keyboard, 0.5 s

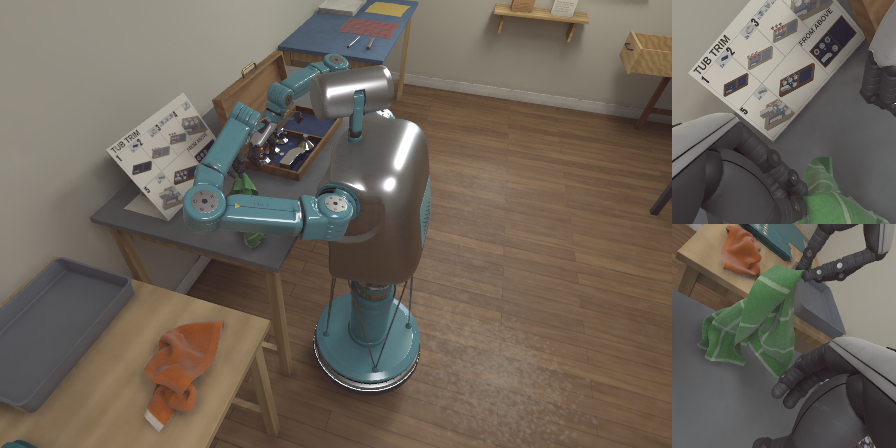R -234 821 1163, 0 100 1, -69 1 -73, 40, tips 15 19 124, 24 74 125, 7 74 125. L -292 755 1000, 14 99 -8, 89 -16 -43, 0, tips 14 -34 124, 24 -45 124, 6 -48 126. Base. Camera 1824, 1 69 72, 100 -1 0

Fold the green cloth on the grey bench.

L> d24 r44 w22 k1 e2 l2
